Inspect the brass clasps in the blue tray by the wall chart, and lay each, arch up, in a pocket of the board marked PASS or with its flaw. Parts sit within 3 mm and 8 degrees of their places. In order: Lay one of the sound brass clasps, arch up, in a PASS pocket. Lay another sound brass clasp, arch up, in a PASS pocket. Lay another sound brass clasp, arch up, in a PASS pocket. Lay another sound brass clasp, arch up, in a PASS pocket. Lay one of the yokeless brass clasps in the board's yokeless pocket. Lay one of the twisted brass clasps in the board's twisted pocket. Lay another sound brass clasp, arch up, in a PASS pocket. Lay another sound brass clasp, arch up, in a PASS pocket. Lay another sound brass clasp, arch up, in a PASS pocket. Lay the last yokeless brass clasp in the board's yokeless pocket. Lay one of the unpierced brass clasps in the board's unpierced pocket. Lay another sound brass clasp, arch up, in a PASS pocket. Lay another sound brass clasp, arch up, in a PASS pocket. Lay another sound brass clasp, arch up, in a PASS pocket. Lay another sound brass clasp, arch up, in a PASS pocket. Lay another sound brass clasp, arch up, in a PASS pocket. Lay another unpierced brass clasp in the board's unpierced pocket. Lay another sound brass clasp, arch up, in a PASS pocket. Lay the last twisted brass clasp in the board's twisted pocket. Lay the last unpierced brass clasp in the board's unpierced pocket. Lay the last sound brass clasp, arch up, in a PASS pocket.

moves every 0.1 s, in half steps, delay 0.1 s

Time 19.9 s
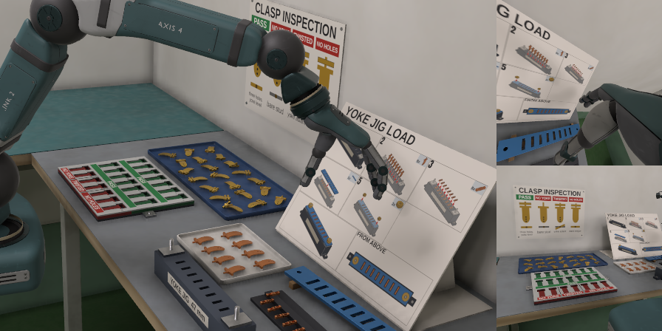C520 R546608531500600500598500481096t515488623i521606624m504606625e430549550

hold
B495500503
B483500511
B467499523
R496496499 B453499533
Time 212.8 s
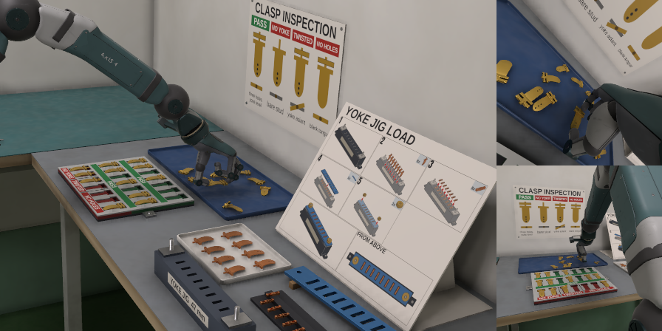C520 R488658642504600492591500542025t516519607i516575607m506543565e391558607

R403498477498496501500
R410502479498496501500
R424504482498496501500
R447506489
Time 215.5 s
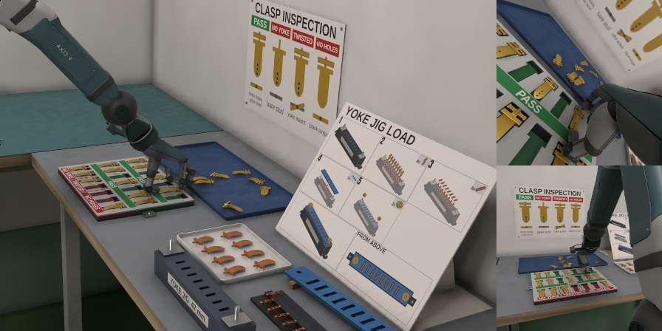C520 R466661637505599490589500546029t516516607i516577607m506543565e378549604

Rt501500500
hold
R500500500i499502501
R500490500
R504478501501502502500t499496505i498508508m500500502
R521464505502504506500t500491513i499516517m500500505
R541458513503506508500t497484516i500514515m500500506
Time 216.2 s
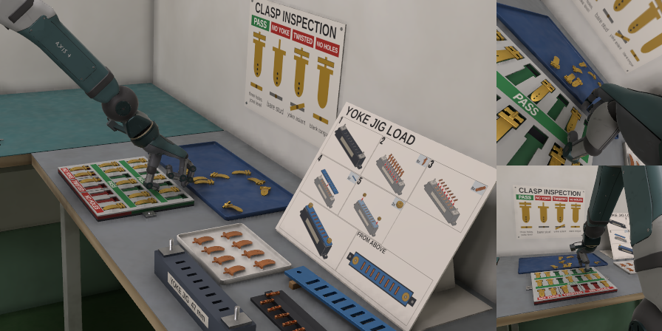C520 R467657638503600491589501545038t516512613i514588618m506543567e377549603

R570468524503508508500t498487511m500500506
R595482530503508508500t503492504i501501501
R610494535503508508500t502498501m500501503
R613498537503508508500t501498500
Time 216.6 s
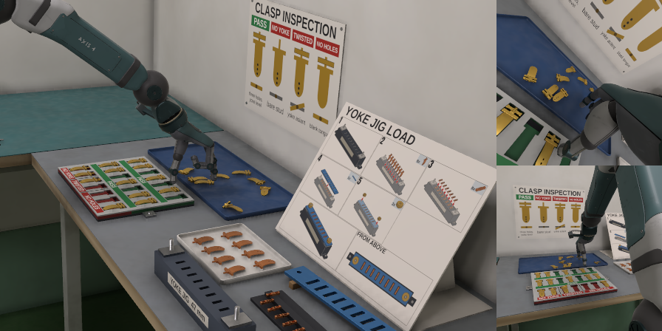C520 R485652644497600492591506540055t516499625i515595625m506543573e388556607

R611498537503508508500t499499500
R610500535502508506500
R595502530502508506500
R576504524502508506500
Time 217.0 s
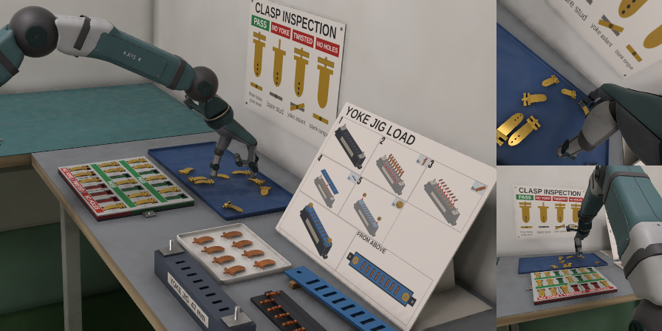C520 R506652651490599494593511535057t515498625i515596625m506544574e405574613

R550508514503506503500
R526514508503504501500
R510508503
hold
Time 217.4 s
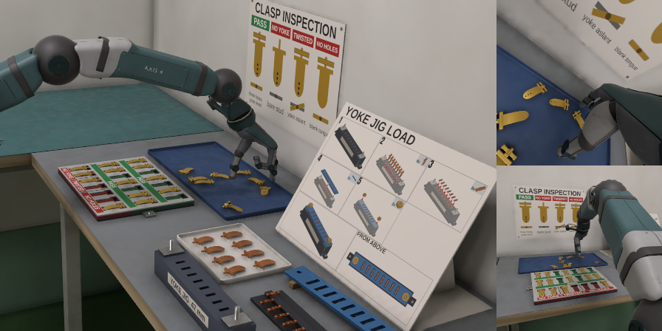C520 R513654653487599496594513532057t515498625i515596625m506544574e411584614

hold
R500500500500500500500
hold
hold
hold
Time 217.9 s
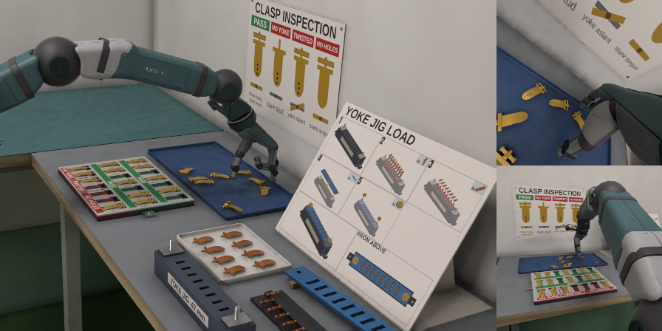C520 R513655653488599496594513532057t515498625i515596625m506544574e411584614

R500508500
R500516500
R500518500
R499510498
R495502485501502502500
